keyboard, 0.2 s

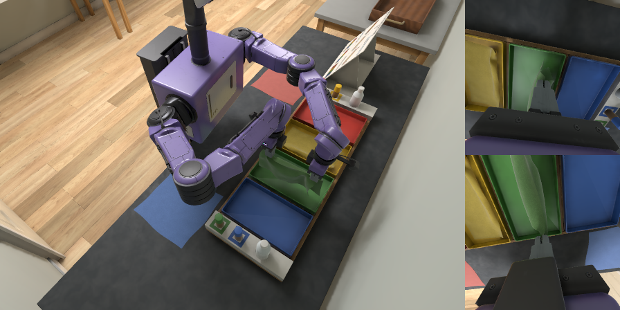R 116 836 573, 0 100 0, -57 0 -82, 2. L 264 837 471, 0 100 1, -57 1 -82, 2. Base. Camera 1800, -2 83 56, 100 3 0

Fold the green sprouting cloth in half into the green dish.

R> a3 f7 s4 z3 L> a2 f7 s4 x1
